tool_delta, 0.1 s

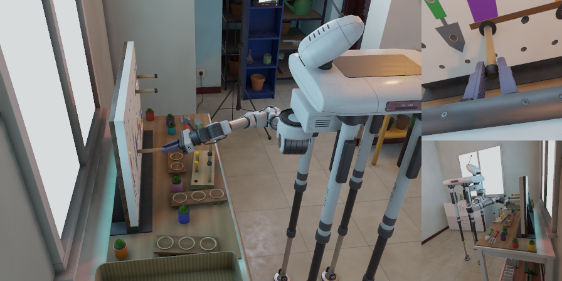R -190 922 1331, -94 33 -11, -11 0 99, 20. Base. Camera 1116, 0 55 83, 100 0 0

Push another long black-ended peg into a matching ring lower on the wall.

R501500505500500500481 B500500500
